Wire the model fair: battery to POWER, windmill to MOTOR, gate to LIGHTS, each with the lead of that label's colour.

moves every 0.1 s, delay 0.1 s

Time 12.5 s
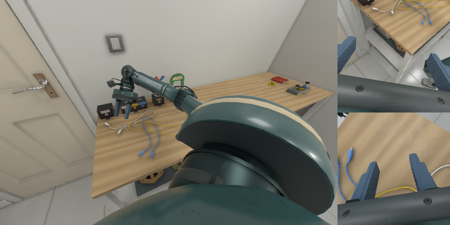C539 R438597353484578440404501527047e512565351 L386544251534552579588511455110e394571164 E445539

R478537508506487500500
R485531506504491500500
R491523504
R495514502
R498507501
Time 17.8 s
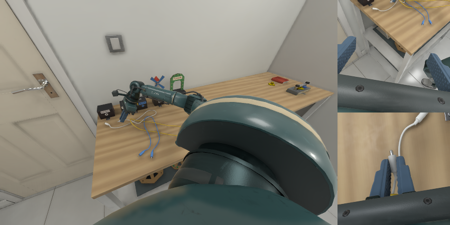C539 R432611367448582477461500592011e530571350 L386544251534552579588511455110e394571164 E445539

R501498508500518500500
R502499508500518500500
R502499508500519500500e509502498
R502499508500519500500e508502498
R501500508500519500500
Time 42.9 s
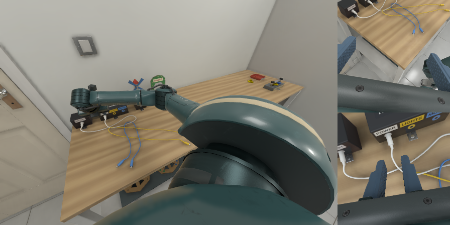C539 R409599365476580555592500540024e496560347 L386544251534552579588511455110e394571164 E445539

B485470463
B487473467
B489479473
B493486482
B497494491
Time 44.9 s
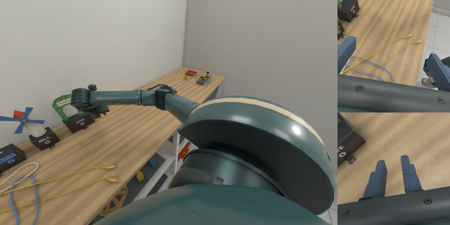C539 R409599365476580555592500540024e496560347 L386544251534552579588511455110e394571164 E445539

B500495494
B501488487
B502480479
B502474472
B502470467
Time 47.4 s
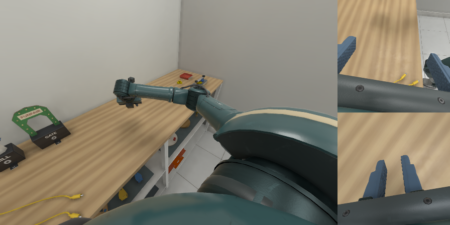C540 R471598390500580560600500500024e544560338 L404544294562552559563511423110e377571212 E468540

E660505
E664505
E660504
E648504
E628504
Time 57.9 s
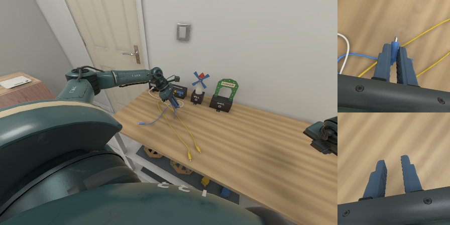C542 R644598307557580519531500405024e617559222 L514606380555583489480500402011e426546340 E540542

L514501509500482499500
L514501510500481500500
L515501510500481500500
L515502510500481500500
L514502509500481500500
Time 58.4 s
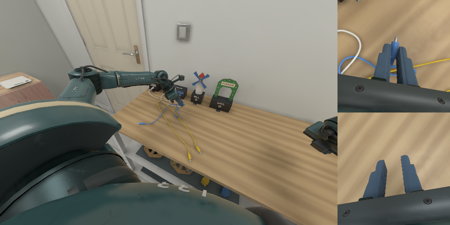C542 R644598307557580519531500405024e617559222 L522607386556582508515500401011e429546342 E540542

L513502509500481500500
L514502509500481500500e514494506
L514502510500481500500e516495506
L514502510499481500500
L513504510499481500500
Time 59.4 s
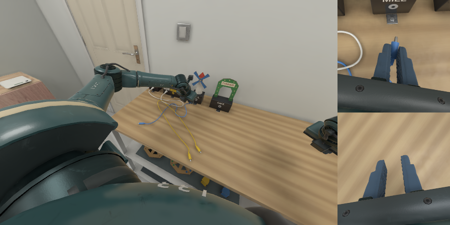C542 R644598307557580519531500405024e617559222 L537610396537583542575500434011e450546347 E540542

L511508510500484500500
L510509510500488500500
L509511509500493500500
L507511508
L504507504
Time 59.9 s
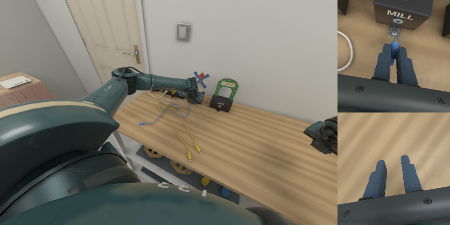C542 R644598307557580519531500405024e617559222 L542615402527583550588500453011e461550347 E540542

hold
L500500500
hold
hold
L500500502
L501500505
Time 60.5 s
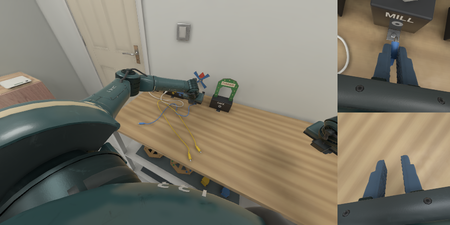C542 R644598307557580519531500405024e617559222 L543616402527583550588500453011e461550347 E540542

L502500506
L502500505
L502500505
L502500505
L502500505
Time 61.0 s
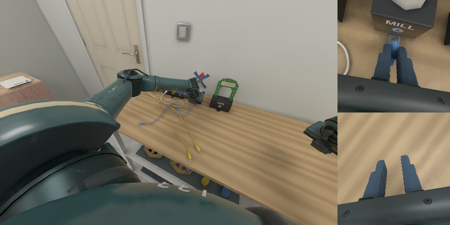C542 R644598307557580519531500405024e617559222 L544616405527583550588500452011e464551347 E540542

L502500504
L503500504
L502500504
L502500504
L502500505
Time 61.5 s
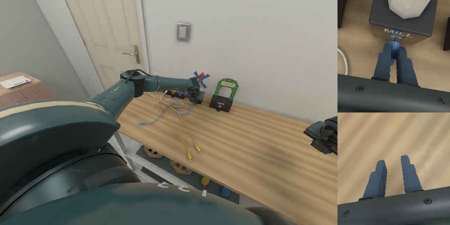C542 R644598307557580519531500405024e617559222 L545616407527583549588500452011e466551347 E540542

L503500506
L503499507
L503500508
L504500509
L504500509
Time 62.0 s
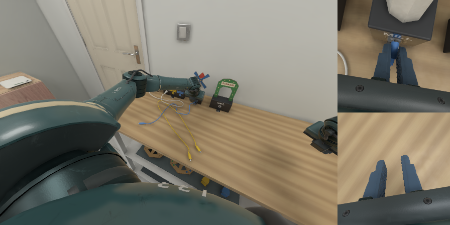C542 R644597307557580519531500405024e617559222 L546616409526583548588500452011e468551347 E540542

L504500508
hold
hold
L501500503
L499500500
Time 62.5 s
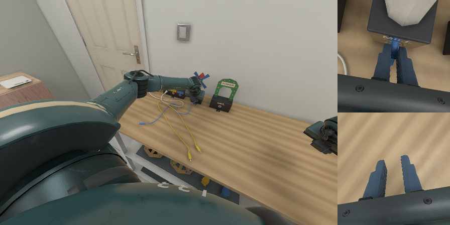C542 R644597307557580519531500405024e617559222 L546616409526584548588500453011e469551347 E540542

L499500499
hold
hold
L499500499500500500513
hold
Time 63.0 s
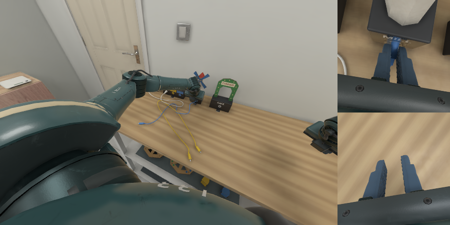C542 R644598307557580519531500405024e617559222 L546616409527582550588500453014e467551347 E540542

hold
hold
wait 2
L498494497
L494488494500499500516
L489486491500495500500e488488503
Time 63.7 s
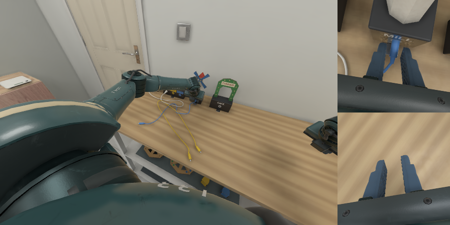C542 R644598307557580519531500405024e617559222 L545615408527582550588500453024e465550347 E540542

L485487489500490500500
L481488486500485501500
L476489485500481500500
L475492485500481500500
L474494485499481500500
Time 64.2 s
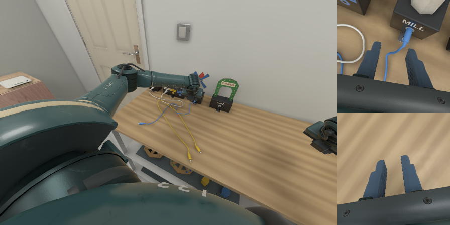C542 R644598307557580519531500405024e617559222 L533608400512582556598500479040e457545348 E540542

L473495485499480500500
L472495485500480500500
L473496484500481501500
L473497485500481501500
L472498485500480500500
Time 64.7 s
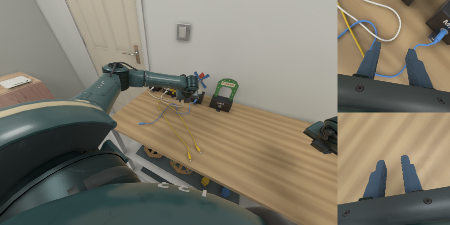C542 R644598307557580519531500405024e617559222 L520605392493582556599500512040e451545347 E540542

L471499485500480500500e490497499
L471499485500481500500
L472499485499481501500
L471500485499480501500
L472501485500481500500
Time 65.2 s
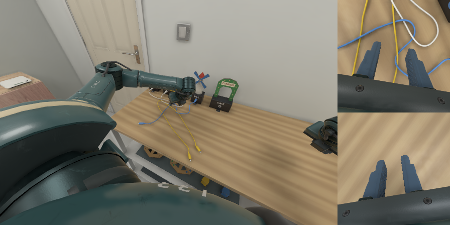C542 R644597307557580519531500405024e617559222 L505604384473582550588500547040e446544347 E540542

L471501485500481500500
L471501486500480500500
L472501486500480500500
L472501486500481501500
L472502486499481501500
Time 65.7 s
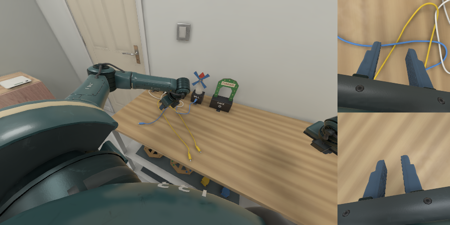C542 R644597307557580519531500405024e617559222 L489605376457582538566500575040e439545345 E540542

L472503486499480500500
L473503486500480500500e487498496
L474503486500481500500
L474504487500481500500
L475506487500481500500
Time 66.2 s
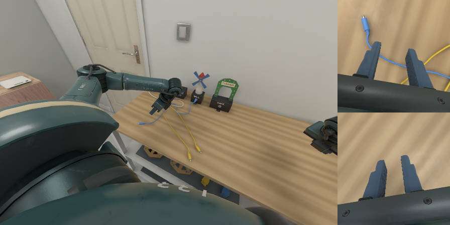C542 R644598307557580519531500405024e617559222 L474606369446582520534500594040e431545342 E540542

L476506487500481501500
L478506488499481501500
L481508491499483500500
L484509493500486500500
L489511494500492500500
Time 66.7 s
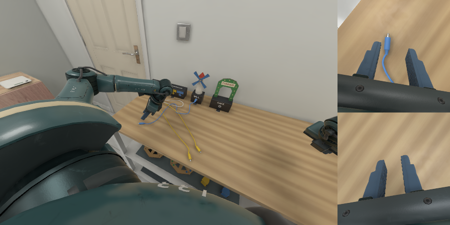C542 R644598307557580519531500405024e617559222 L462610363443582500501501600040e424546339 E540542

L493512496500497500500
L497507498
hold
L500500500
hold
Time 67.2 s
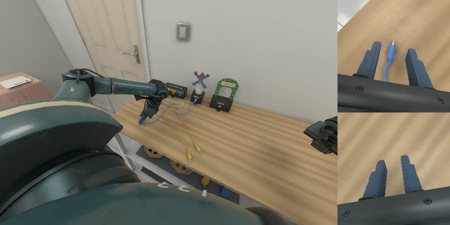C542 R644598307557580519531500405024e617559222 L460614361443582497496500600040e423547339 E540542

L500502500500500500482
L499508500
L499514500
L499515501
L500513500
L500510500
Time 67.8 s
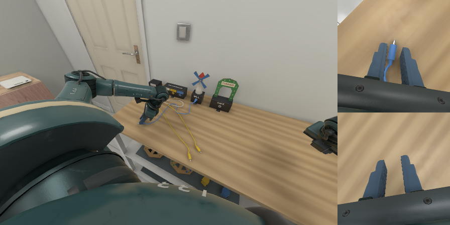C542 R644598307557580519531500405024e617559222 L459619361442582497496500600022e424549339 E540542

L501508500
L500505500
L500503500
L500502500
hold
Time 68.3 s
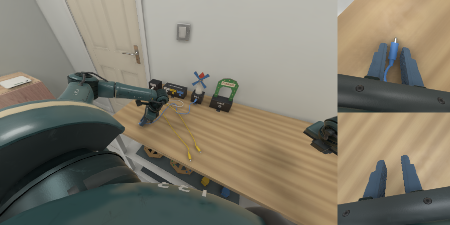C542 R644598307557580519531500405024e617559222 L459622361442582497496500600022e425550339 E540542

hold
L500500500500499500478
hold
hold
hold
hold
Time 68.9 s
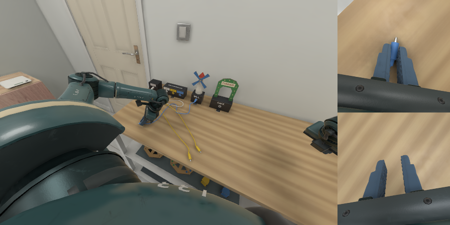C542 R644598307557580519531500405024e617559222 L459622361442582497495500600011e425550339 E540542

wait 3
L500495500
L501490501500501500500
L504485504500503500500
L506482506500507500500
L510481509501512500500
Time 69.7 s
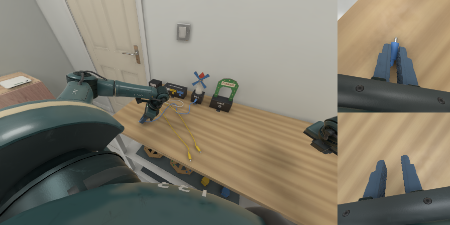C542 R644598307557580519531500405024e617559222 L461617363443582500500500600011e425548339 E540542

L512483512501516500500
L514486514500518500500
L515489514500519500500e508495504
L516491514500519500500e507493504
L515493515500519500500
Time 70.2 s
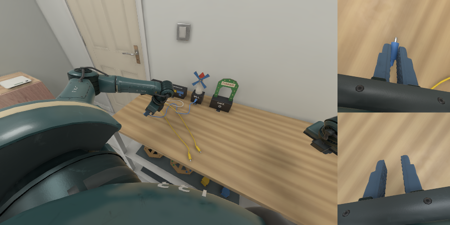C542 R644598307557580519531500405024e617559222 L468609370446582519533500594011e428546341 E540542

L516494515500519500500
L517494515501518500500
L517495516501518500500
L516496517500519500500
L517497516500519500500
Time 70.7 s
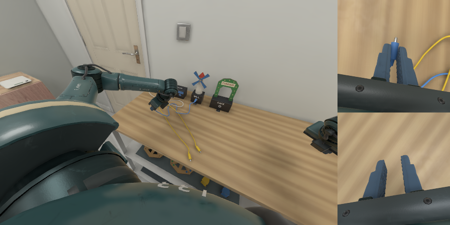C542 R644597307557580519531500405024e617559222 L477606378456582537563500577011e430545342 E540542

L517498516501519500500
L517498516501518500500
L518498517500518500500
L518499517500519500500
L518499517500519500500
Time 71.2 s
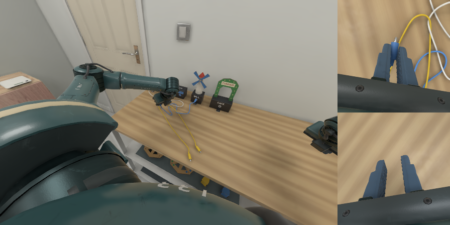C542 R644597307557580519531500405024e617559222 L487606387471582550586500551011e432544343 E540542

L517500517500519500500
L518500517500518500500
L518501517501518500500
L518501517501519499500
L517502517500519499500e502497501
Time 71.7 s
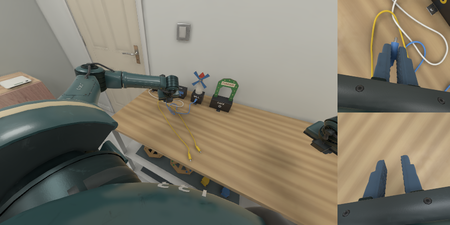C542 R644597307557580519531500405024e617559222 L497606397490581557598500518011e432544343 E540542

L517502518500519500500
L518502518500519500500
L517504517500519500500
L517505517500518500500
L517506518501519500500
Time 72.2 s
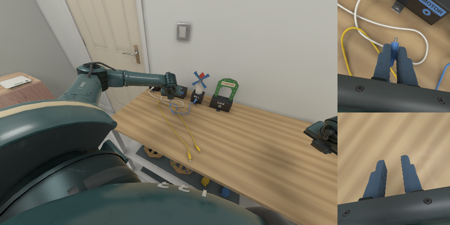C542 R644597307557580519531500405024e617559222 L506608406510582557599500483011e435544344 E540542

L517507518501519500500
L516508517500518500500
L514510516500515500500
L513511515500512500500
L510512513500507500500
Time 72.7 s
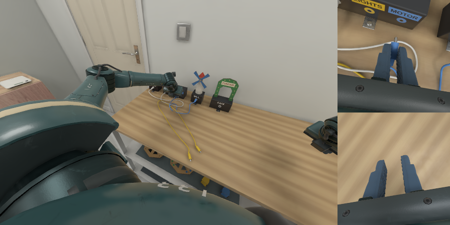C542 R644597307557580519531500405024e617559222 L514613415526582551589500455011e441547345 E540542

L507511509
L503507504
hold
L500500500
hold
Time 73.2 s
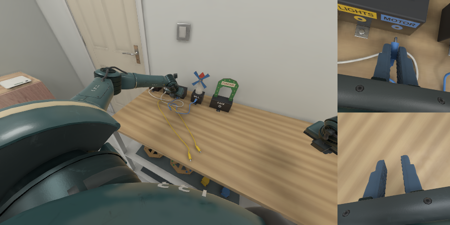C542 R644597307557580519531500405024e617559222 L516616418527582551588500453011e444548346 E540542

hold
hold
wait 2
L500500501
L501501503
L501502504
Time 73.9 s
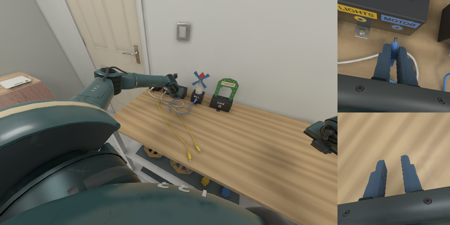C542 R644597307557580519531500405024e617559222 L516616418527582551588500453011e445549346 E540542

L502502505
L502501505
L502500505
L502500504
L502500504
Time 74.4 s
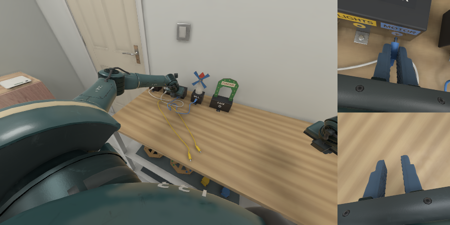C542 R644597307557580519531500405024e617559222 L517616421527582551588500453011e447549346 E540542

L502501504
L502500505
L502500505
L503500506
L503500507
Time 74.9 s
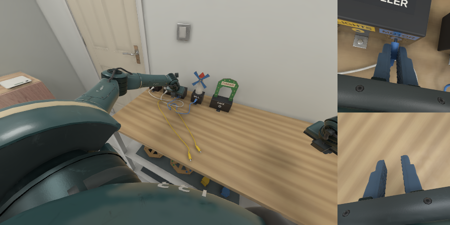C542 R644597307557580519531500405024e617559222 L518616423527582551588500453011e450550347 E540542

L503501507
L504501508
L504501509
hold
L503501507501500499500
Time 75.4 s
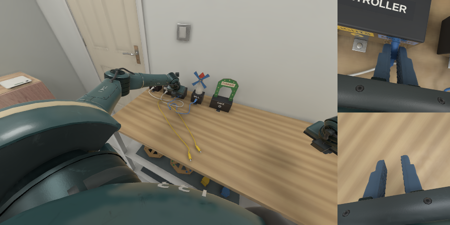C542 R644597308557580519531500405024e617559222 L519616424527582550588500452011e452550347 E540542

hold
hold
L501501503
L500501500
L499501499e498496501
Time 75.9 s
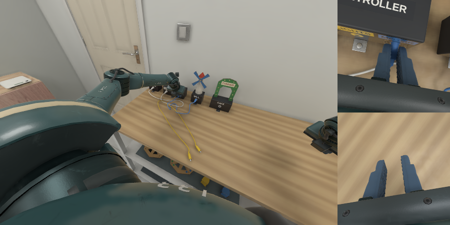C542 R644597307557580519531500405024e617559222 L519616424527582550588500452011e451550347 E540542

hold
L500501499
hold
L500501499500500500513
hold
